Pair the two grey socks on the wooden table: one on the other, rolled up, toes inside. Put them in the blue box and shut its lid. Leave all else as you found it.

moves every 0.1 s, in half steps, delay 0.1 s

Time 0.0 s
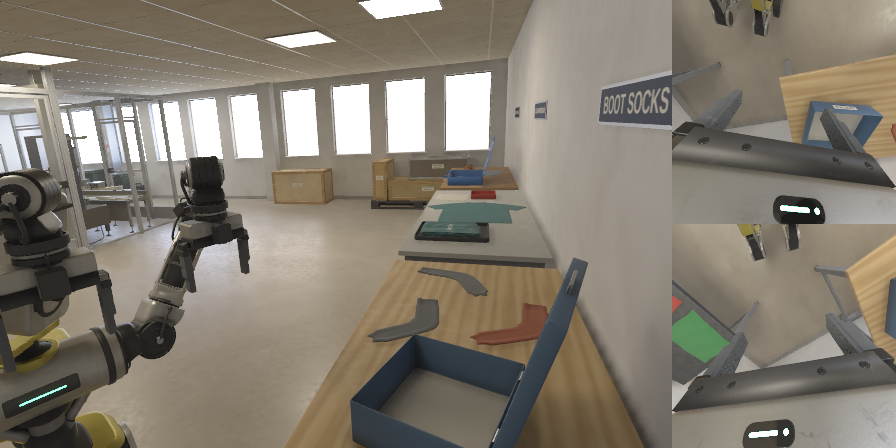C514 R399569380500600500570500572110e337548367 L435572444500600500570500572110e409551502

hold
B500500502
B500500508
B500500516
B500500525
L500500502 B500500533
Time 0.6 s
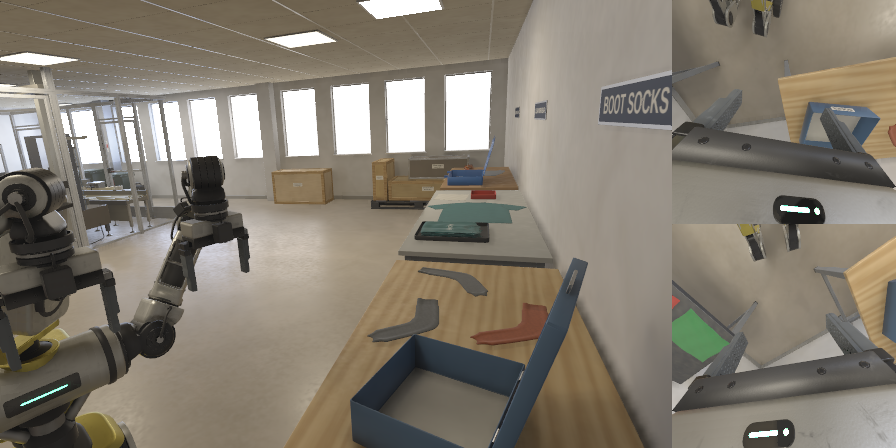C514 R400569382500600500568500573110e338548367 L435572447500600500568500573110e407551504

B500500540
R500500502 B500500547
B500500554
B500500560
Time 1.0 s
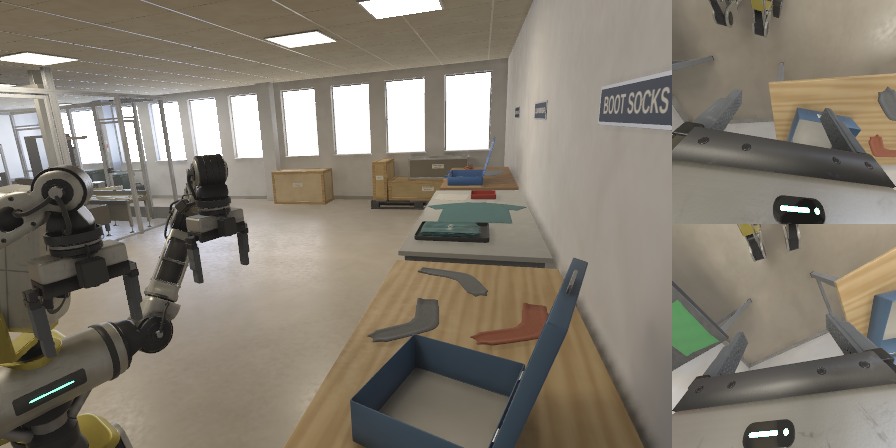C514 R406569390500600500559500581110e347548368 L433572459500600500559500581110e398551512

B500500564
B500500569
B500500573
R500500502 L498500502 B500500577
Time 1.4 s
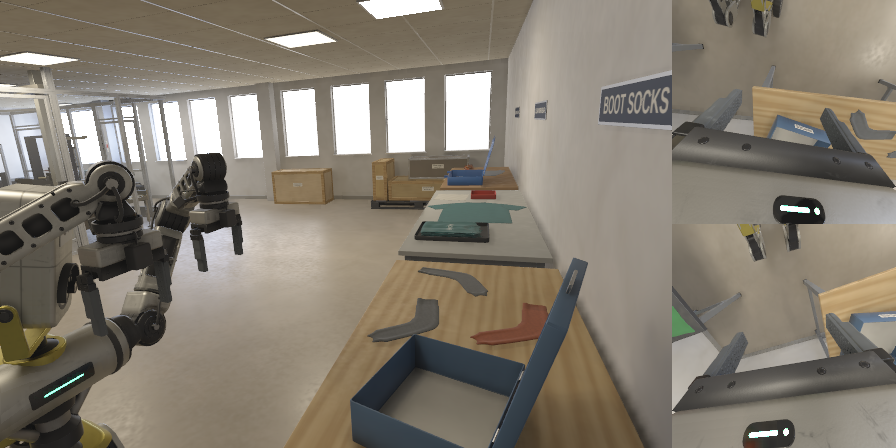C514 R414569405500600500542500591110e360548372 L427572478500600500541500591110e382551523

B500500579
B500500581
B500500581
B500500581
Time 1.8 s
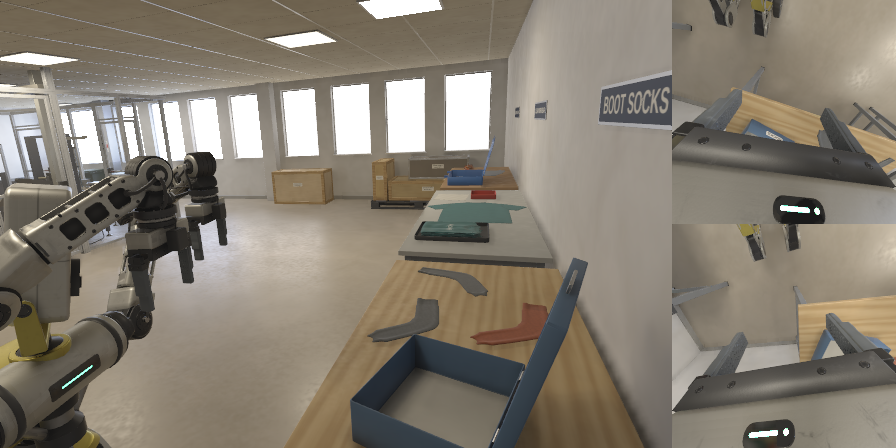C514 R419569426500600500519500598110e375548380 L414572499500600500518500598110e360552532

B500500580
B500500579
B500500576
B500500573
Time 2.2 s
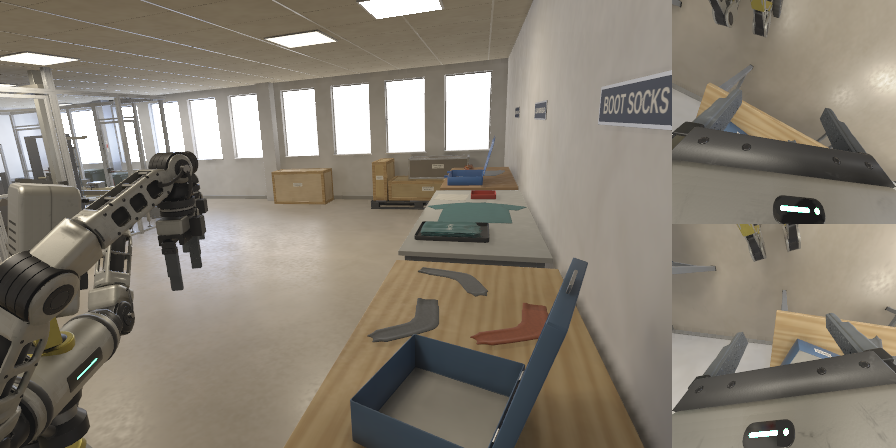C514 R419569447500600500494500600110e388548392 L396572517500600500494500600110e336552535

B500500568
B500500563
B500500558
L502500500 B500500552
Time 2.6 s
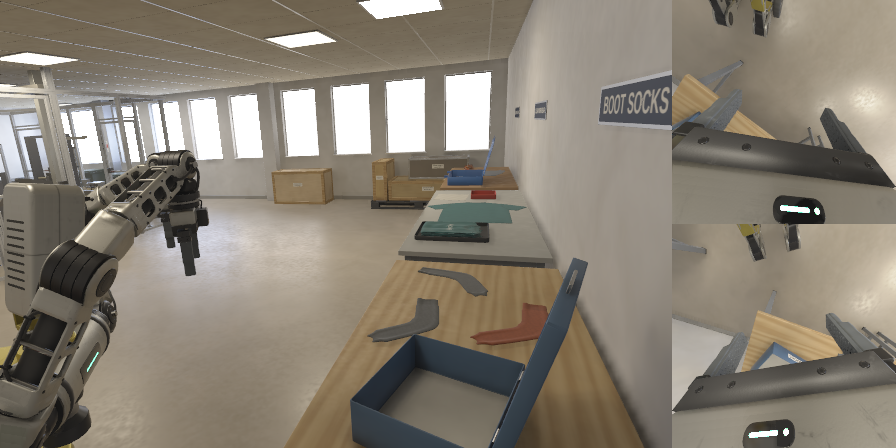C514 R415569464500600500473500596110e396548404 L378572528500600500473500596110e315552534

B500500546
R502500498 B500500538
B500500531
B500500523
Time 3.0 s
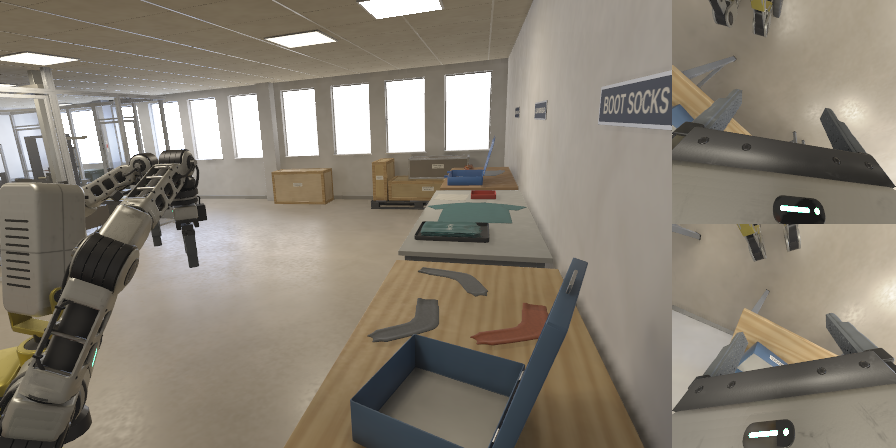C514 R410569476500600500459500591110e400548413 L364572533500600500459500591110e301551530

B500500515
L502500498
B503500504
B510500511
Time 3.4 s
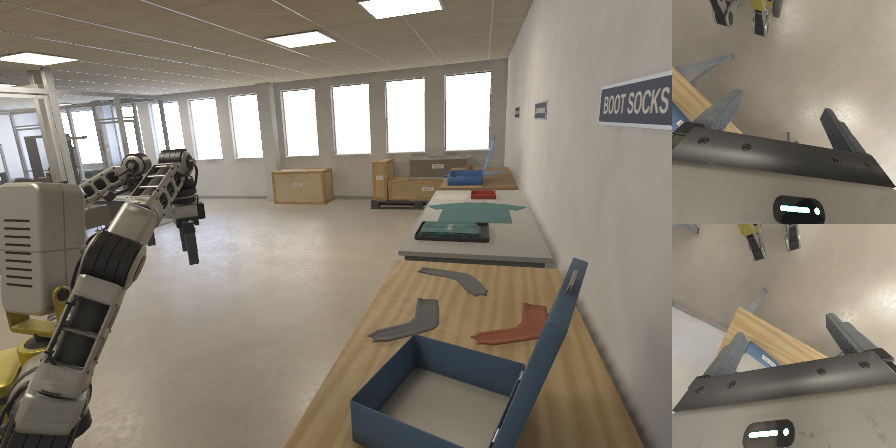C514 R409569479500600500455500589110e401548416 L360572535500600500455500589110e297551528

B518500520
B527501529
L500500502 B534501538
B541502546
